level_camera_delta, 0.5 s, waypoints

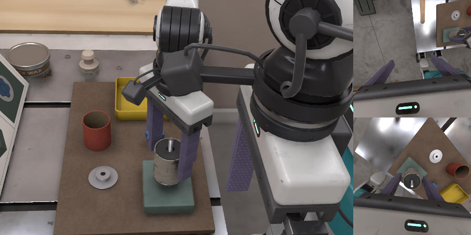R 27 581 526, 0 100 0, -61 0 79, 74. L 100 381 245, 0 100 0, -9 0 100, 128. Base. Camera 685, 5 68 73, 100 -7 0

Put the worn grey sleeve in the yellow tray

R500509500500500500473 L500500500 B500500500
